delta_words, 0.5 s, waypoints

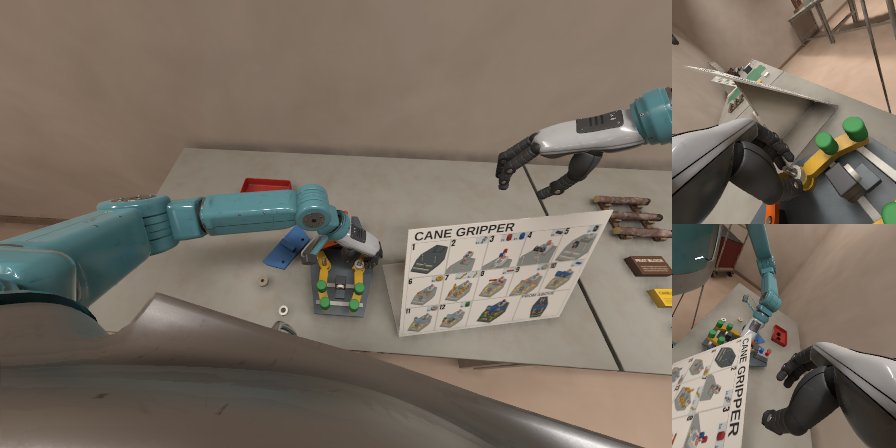R 317 313 276, 0 100 1, -89 0 45, 44, tips 15 17 124, 24 76 125, 7 76 125. L 59 567 253, 0 100 0, -100 0 6, 24, tips 16 -27 125, 24 -66 126, 6 -65 125. Base. Head 16 57. Camera 1425, 0 84 54, 100 0 0

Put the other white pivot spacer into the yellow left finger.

R close 1t500500500i500500500m500501500 L left 55 up 36 near 27 cw 6 open 10t500505500i500495499m500495501 B500500500
